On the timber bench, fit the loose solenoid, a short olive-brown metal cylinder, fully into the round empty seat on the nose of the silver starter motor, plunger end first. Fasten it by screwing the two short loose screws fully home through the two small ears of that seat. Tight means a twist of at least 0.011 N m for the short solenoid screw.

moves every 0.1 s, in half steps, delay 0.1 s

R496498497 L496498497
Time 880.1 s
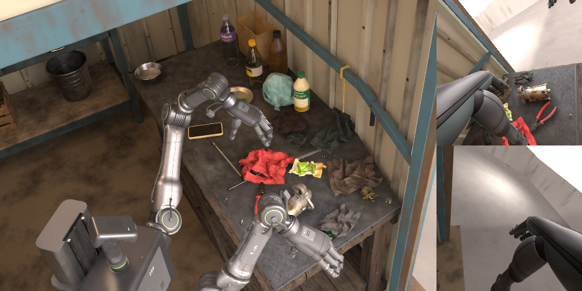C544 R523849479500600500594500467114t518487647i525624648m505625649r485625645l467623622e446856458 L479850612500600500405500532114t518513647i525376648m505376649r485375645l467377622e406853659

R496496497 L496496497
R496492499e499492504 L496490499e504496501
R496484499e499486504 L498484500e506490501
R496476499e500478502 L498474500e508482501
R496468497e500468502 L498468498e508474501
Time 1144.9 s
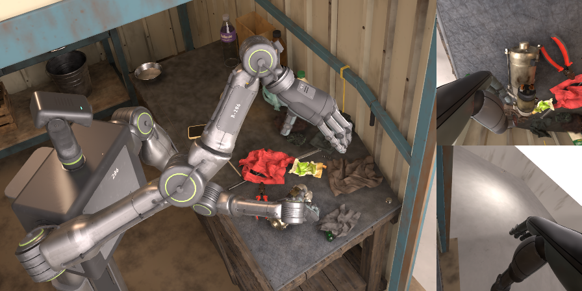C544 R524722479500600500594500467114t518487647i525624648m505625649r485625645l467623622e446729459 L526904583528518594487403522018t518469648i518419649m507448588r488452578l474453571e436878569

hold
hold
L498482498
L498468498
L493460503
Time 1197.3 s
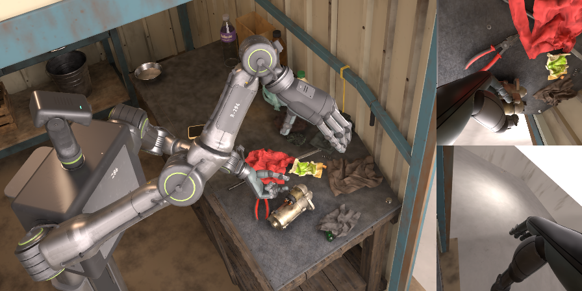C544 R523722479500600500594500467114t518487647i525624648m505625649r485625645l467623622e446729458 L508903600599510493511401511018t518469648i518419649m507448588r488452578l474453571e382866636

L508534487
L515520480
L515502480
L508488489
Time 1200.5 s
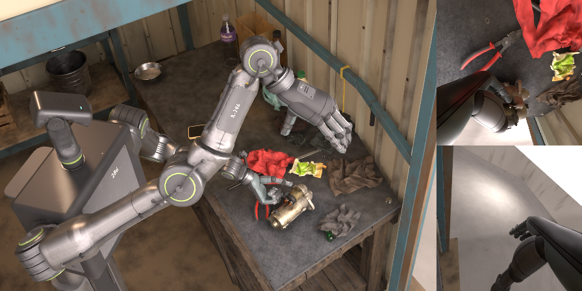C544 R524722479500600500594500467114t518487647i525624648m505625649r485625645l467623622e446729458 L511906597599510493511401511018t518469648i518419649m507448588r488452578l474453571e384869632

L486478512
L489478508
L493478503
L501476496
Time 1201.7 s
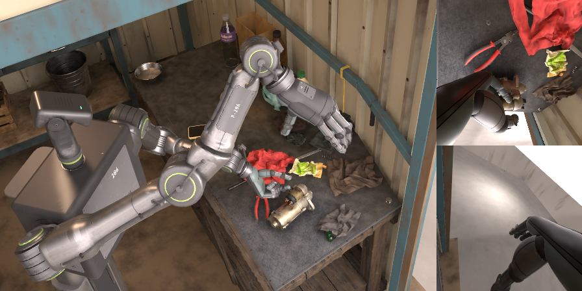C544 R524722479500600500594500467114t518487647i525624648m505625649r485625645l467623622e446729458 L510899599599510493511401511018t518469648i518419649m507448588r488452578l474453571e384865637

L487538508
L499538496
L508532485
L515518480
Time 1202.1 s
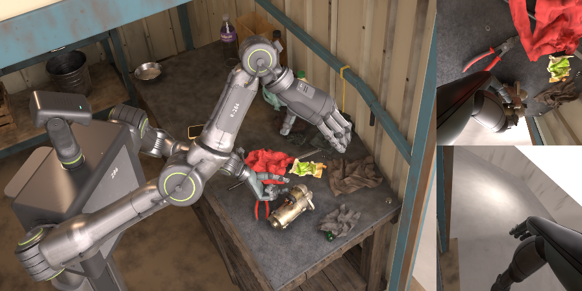C544 R523722479500600500594500467114t518487647i525624648m505625649r485625645l467623622e446729458 L509906599599510492511401511018t518469648i518419649m507448588r488452578l474453571e382868634

L515504480
L508490489
L498480498
L491476507
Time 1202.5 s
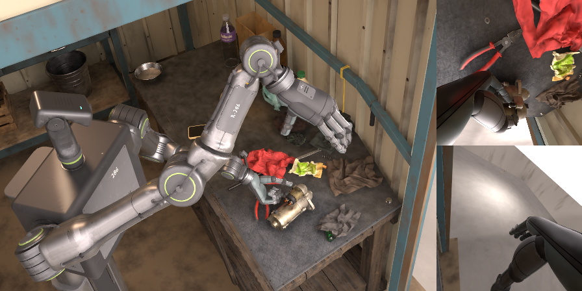C544 R524722479500600500594500467114t518487647i525624648m505625649r485625645l467623622e446729458 L511906597599510493511401511018t518469648i518419649m507448588r488452578l474453571e384869632

L486478512
L489478508
L493478503i499501500
L501476496
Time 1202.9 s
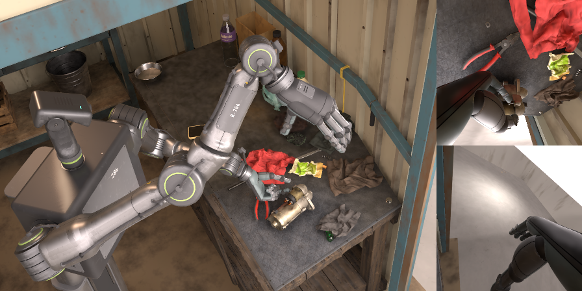C544 R523722479500600500594500467114t518487647i525624648m505625649r485625645l467623622e446729458 L510903599599510493511401511019t518469648i518417649m507448588r488452578l474453571e383867635

L505474493
L510472487i500505499
L510474485i500507499
L505482493
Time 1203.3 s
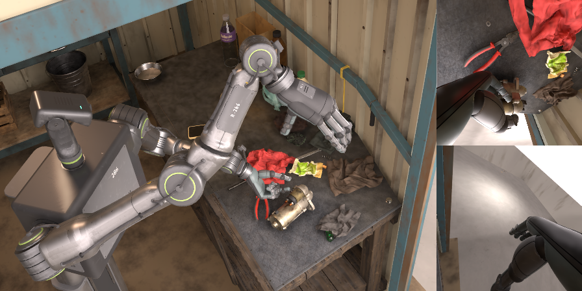C544 R523722479500600500594500467114t518487647i525624648m505625649r485625645l467623622e446729458 L511899598599510492511401510018t518469648i518419649m507448588r488452578l474453571e385866636

L493492503i500501500
L484504514
L479518517i500499500
L481532515
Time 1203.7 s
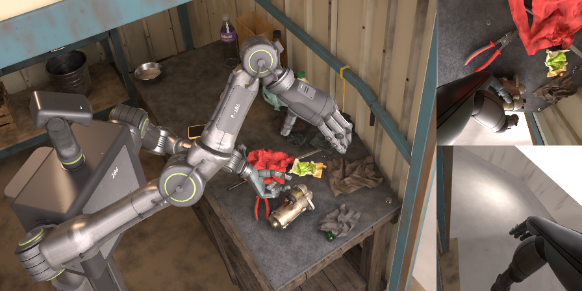C544 R524722479500600500594500467114t518487647i525624648m505625649r485625645l467623622e446729458 L510899599599510493511401511018t518469648i518420649m507448588r488452578l474453571e384865637

L487538508
L499538496
L508532485
L515520480
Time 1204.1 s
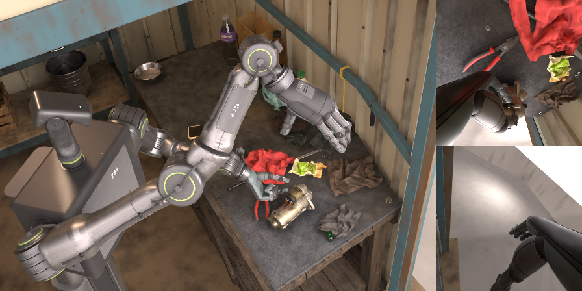C544 R523722479500600500594500467114t518487647i525624648m505625649r485625645l467623622e446729458 L509906599599510492511401511018t518469648i518419649m507448588r488452578l474453571e382868634

L515504480
L508488489
L498478498
L491476507
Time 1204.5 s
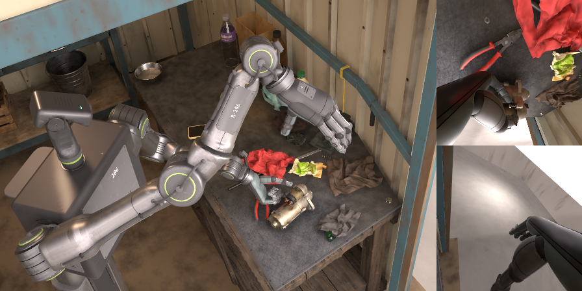C544 R524722479500600500594500467114t518487647i525624648m505625649r485625645l467623622e446729458 L511906597599510493511401511018t518469648i518419649m507448588r488452578l474453571e384869632

L486478512
L488478510i500501500
L493478503
L501478496i500501500
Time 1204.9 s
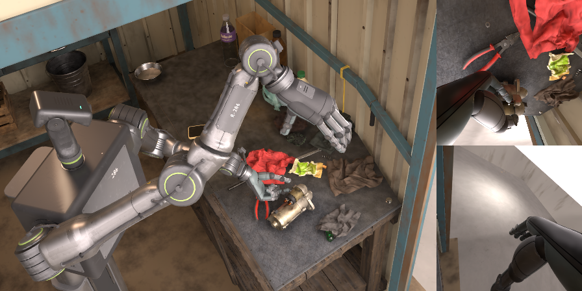C544 R523722479500600500594500467114t518487647i525624648m505625649r485625645l467623622e446729458 L510903599599510493511401511019t518469648i518417650m507448588r488452578l474453571e383867635

L505474491i500503499
L510472485i500505499
L510474485i500507499
L503484492
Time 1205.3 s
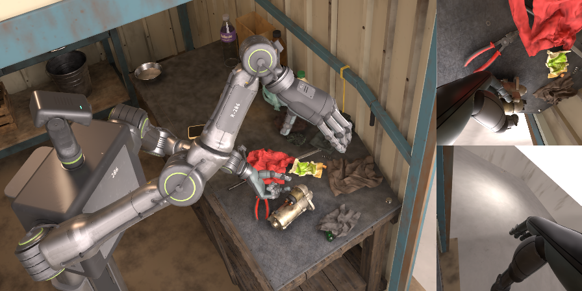C544 R523722479500600500594500467114t518487647i525624648m505625649r485625645l467623622e446729458 L511899598599510492511401510018t518469648i518420649m507448588r488452578l474453571e386866636

L493492505i499500500
L484504514i500499500
L479518519
L481532515
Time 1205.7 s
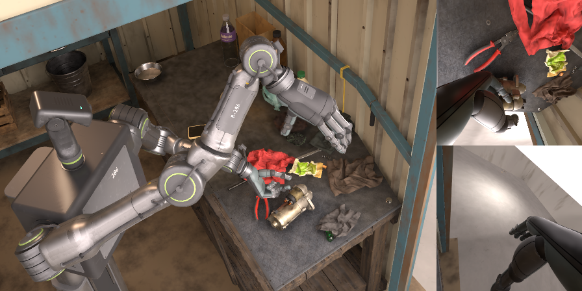C544 R524722479500600500594500467114t518487647i525624648m505625649r485625645l467623622e446729458 L510899599599510493511401511018t518469648i518420649m507448588r488452578l474453571e384865637

L489538508
L499538496
L508532487
L515518480
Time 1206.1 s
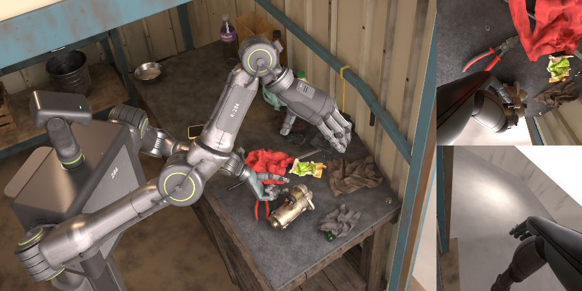C544 R523722479500600500594500467114t518487647i525624648m505625649r485625645l467623622e446729458 L509906600599510492511401511018t518469648i518420649m507448588r488452578l474453571e382867634

L515504480
L508488489
L498480498
L491476507
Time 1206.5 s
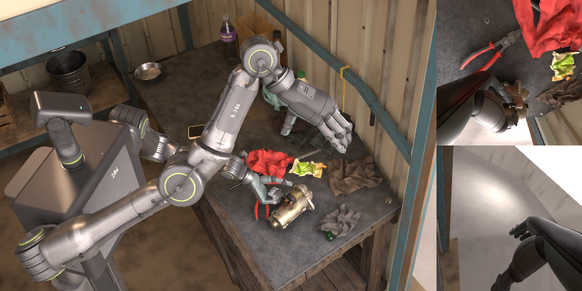C544 R524722479500600500594500467114t518487647i525624648m505625649r485625645l467623622e446729458 L511906597599510493511401511018t518469648i518420649m507448588r488452578l474453571e384869632

L486478510
L489478508
L493478503
L500476498i499501500
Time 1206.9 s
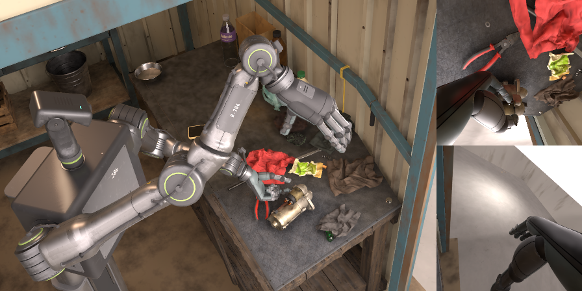C544 R523722479500600500594500467114t518487647i525624648m505625649r485625645l467623622e446729458 L510903599599510493511401511019t518469648i518417649m507448588r488452578l474453571e383867635

L505474493
L510472487i499505499
L510476485i500508499
L505482491
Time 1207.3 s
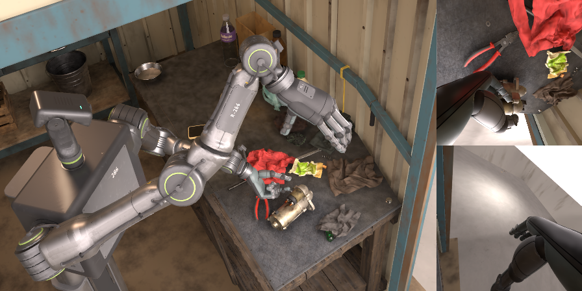C544 R523722479500600500594500467114t518487647i525624648m505625649r485625645l467623622e446729458 L511899598599510492511401510018t518469648i517419649m507448588r488452578l474453571e386866636

L493492503i500501500
L484504514i500499500
L479518519
L481532515
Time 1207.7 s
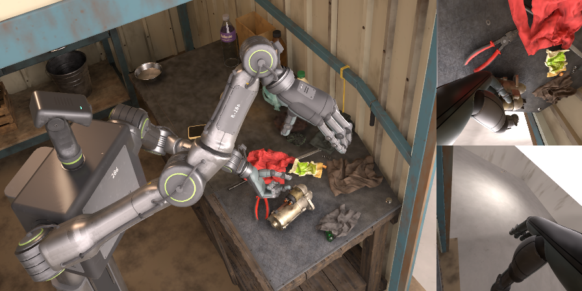C544 R524722479500600500594500467114t518487647i525624648m505625649r485625645l467623622e446729458 L510900599599510493511401511017t518469648i518420649m507448588r488452578l474453571e384865637

L487536508
L491528503
hold
hold
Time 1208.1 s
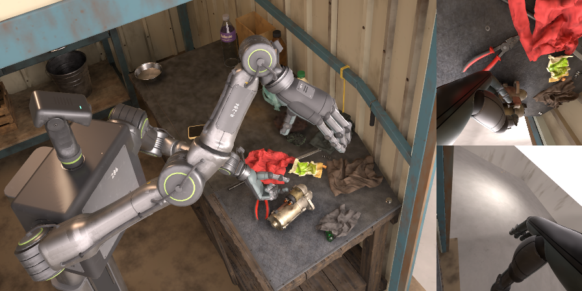C544 R524722479500600500594500467114t518487647i525624648m505625649r485625645l467623622e446729458 L508905600599510493511401511018t518469648i518420649m507448588r488452578l474453571e381866636

hold
hold
L503508492
L510516485
L517514478
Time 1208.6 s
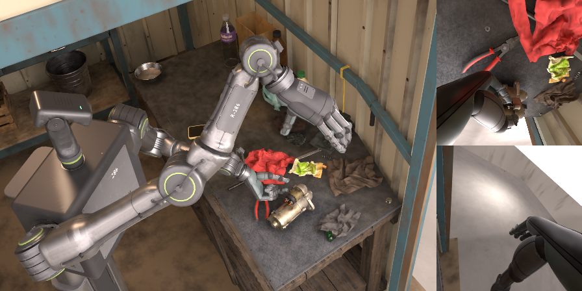C544 R523722479500600500594500467114t518487647i525624648m505625649r485625645l467623622e446729458 L509906600599510493511401511018t518469648i518420649m507448588r488452578l474453571e382867634

L517502480
L508488487
L498478498
L491476507
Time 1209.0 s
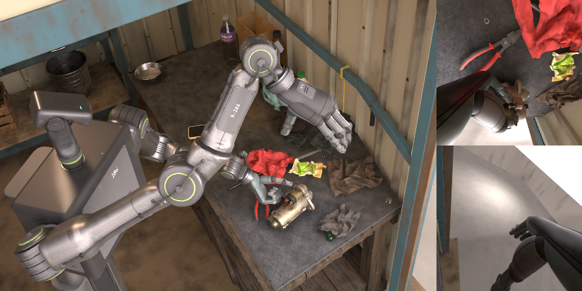C544 R524722479500600500594500467114t518487647i525624648m505625649r485625645l467623622e446729458 L511906597599510493511401511018t518469648i518420649m507448588r488452578l474453571e384869632

L486478512
L489478508
L493478503
L501478496
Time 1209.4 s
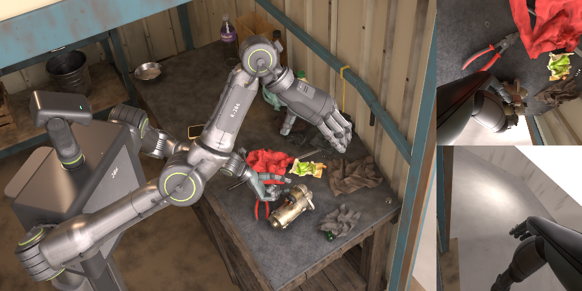C544 R523722479500600500594500467114t518487647i525624648m505625649r485625645l467623622e446729458 L510903599599510493511401511019t518469648i518418650m507448588r488452578l474453571e383867635

L505476491i500503499
L510474485i500506499
L510474485
L505480493i500508499
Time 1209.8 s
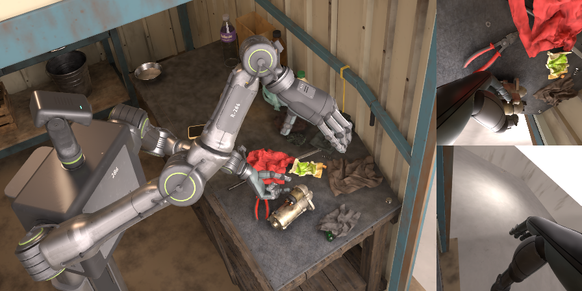C544 R524722479500600500594500467114t518487647i525624648m505625649r485625645l467623622e446729458 L511900598599510492511401510019t518469648i518418649m507448588r488452578l474453571e386866636

L493490505i500501500
L484504514i500499500
L479518519
L481532515
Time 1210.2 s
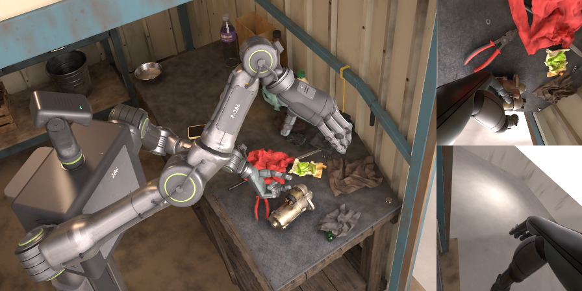C544 R524722479500600500594500467114t518487647i525624648m505625649r485625645l467623622e446729458 L510899599599510493511401511017t518469648i518420649m507448588r488452578l474453571e384865637

L487538508
L499538496
L508532485
L515518480
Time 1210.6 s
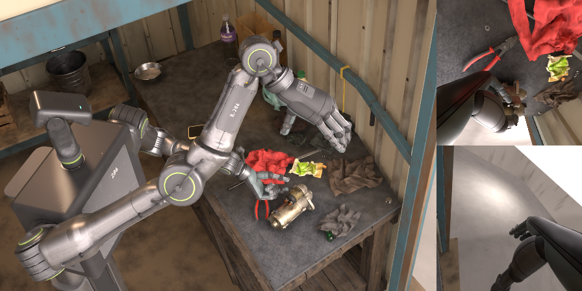C544 R523722479500600500594500467114t518487647i525624648m505625649r485625645l467623622e446729458 L509905600599510493511401511017t518469648i518420649m507448588r488452578l474453571e382867634

L515504480
L508488489
L498478498
L491476507
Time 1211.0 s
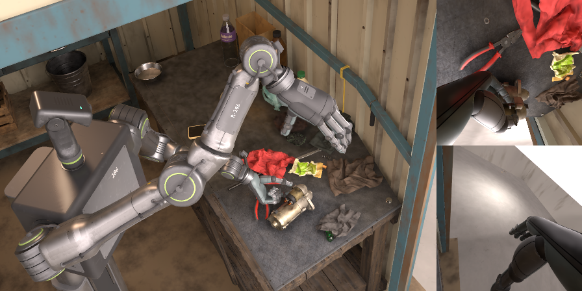C544 R524722479500600500594500467114t518487647i525624648m505625649r485625645l467623622e446729458 L511906597599510493511401511017t518469648i518420649m507448588r488452578l474453571e384869632

L486478510
L489478508
L493478503
L500478498
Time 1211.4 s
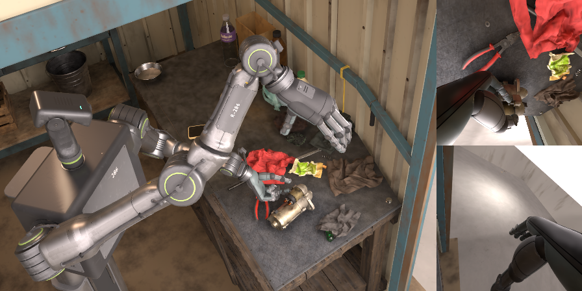C544 R523722479500600500594500467114t518487647i525624648m505625649r485625645l467623622e446729458 L510903599599510493511401511019t518469648i518418649m507448588r488452578l474453571e383867635

L505476493
L510474487i500506499
L510476485i500508499
L505480493i500508499
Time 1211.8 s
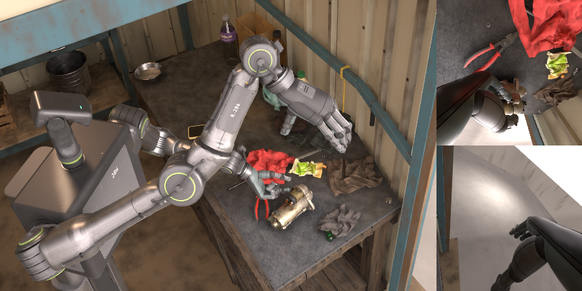C544 R523722479500600500594500467114t518487647i525624648m505625649r485625645l467623622e446729458 L511900598599510492511401510018t518469648i518418649m507448588r488452578l474453571e386866636

L493490503i500501500
L484504514i500499500
L479518517i500498500
L481532515
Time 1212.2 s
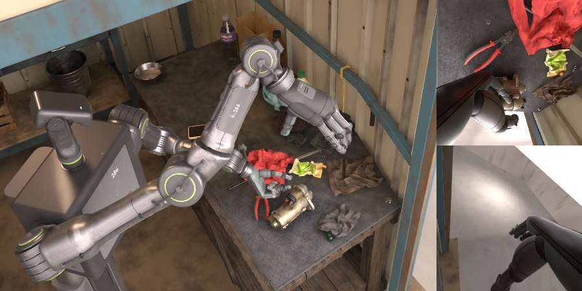C544 R524722479500600500594500467114t518487647i525624648m505625649r485625645l467623622e446729458 L510899599599510493511401511017t518469648i518421649m507448588r488452578l474453571e384865637

L489538508
L499538496
L508532487
L515518480
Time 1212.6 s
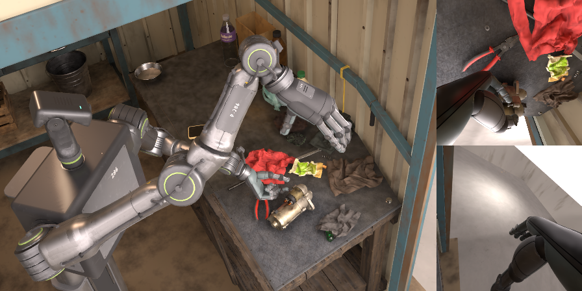C544 R523722479500600500594500467114t518487647i525624648m505625649r485625645l467623622e446729458 L509905600599510493511401511017t518469648i518420649m507448588r488452578l474453571e382867634

L515504480
L508488489
L498478498
L491476507
